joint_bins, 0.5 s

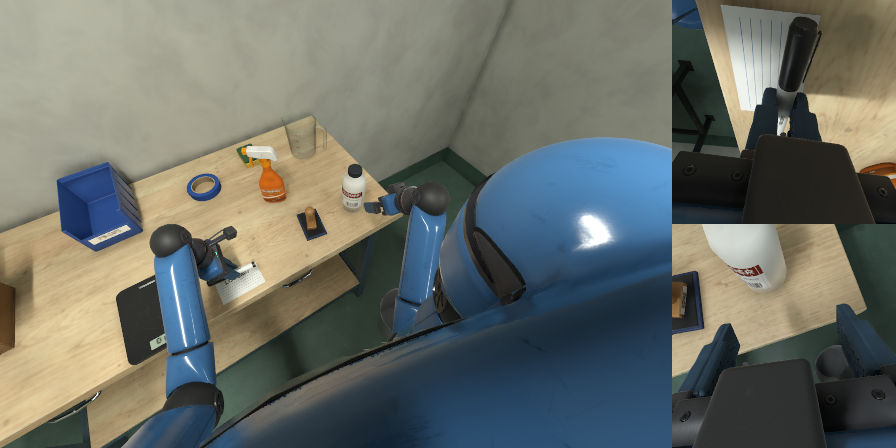R joints 42 -5 134 21 -94 -23, 429 -422 141, 64 -9 -77, -17 -98 -2, 94. L joints -16 18 95 17 -109 106, 514 32 48, -2 -27 -96, 100 -10 0, 15. Torso joints 740. Camera 90 -39 755, 47 -31 -83, -54 -84 0

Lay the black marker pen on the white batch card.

128 128 128 128 128 128 254 124 116 129 125 143 143 0 128
